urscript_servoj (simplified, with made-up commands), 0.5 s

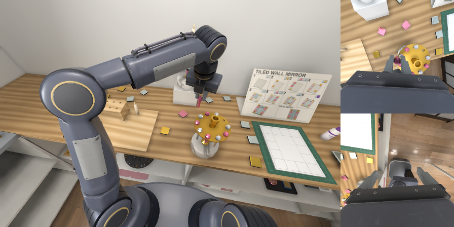R joints -3 -32 -27 87 -35 110 41, 117 -484 1192, 0 0 -100, -98 -21 0, 110. L joints -31 32 23 70 -32 83 32, 449 -60 1165, 24 -10 -97, -37 -93 1, 19. Torso joints 493. Base. Head 8 49. Camera 48 10 1503, 65 9 -75, 14 -99 0
right: servoj([-0.0518, -0.5586, -0.4638, 1.5264, -0.6094, 1.9180, 0.7209])
right: rq_move(0)
left: servoj([-0.5465, 0.5522, 0.4049, 1.2289, -0.5535, 1.4566, 0.5657])
left: rq_move(210)
set_torso([0.493])
set_base([0.000, 0.000, 0.0000])
set_head([0.1408, 0.8546])

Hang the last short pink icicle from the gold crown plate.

right: servoj([-0.0512, -0.5590, -0.4620, 1.5267, -0.6086, 1.9194, 0.7221])
left: servoj([-0.7155, 0.8084, 0.4541, 0.9722, -0.5874, 1.4813, 0.4016])
left: rq_move(221)
set_base([0.000, 0.000, 0.0001])
